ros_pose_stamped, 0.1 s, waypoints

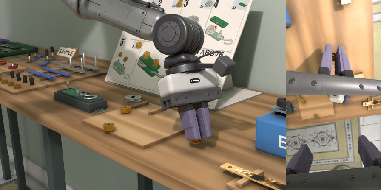R 446 36 306, -5 40 -92, 100 5 -3, 94. L 502 211 34, 38 -13 -91, -33 -95 0, 10. Camera 940 -272 291, -74 61 -28, 65 76 -4
right_pose: {position: {x: 0.4459, y: 0.0358, z: 0.3063}, orientation: {x: -0.676, y: -0.707, z: -0.131, w: 0.158}}
right_gripper: {position: 0.0940}
left_pose: {position: {x: 0.5022, y: 0.2108, z: 0.0337}, orientation: {x: 0.965, y: -0.162, z: 0.204, w: 0.035}}
left_gripper: {position: 0.0103}

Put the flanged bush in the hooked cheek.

right_pose: {position: {x: 0.4458, y: 0.0358, z: 0.3062}, orientation: {x: -0.676, y: -0.707, z: -0.131, w: 0.158}}
left_pose: {position: {x: 0.4939, y: 0.2099, z: 0.0482}, orientation: {x: 0.966, y: -0.157, z: 0.204, w: 0.034}}
left_gripper: {position: 0.0002}
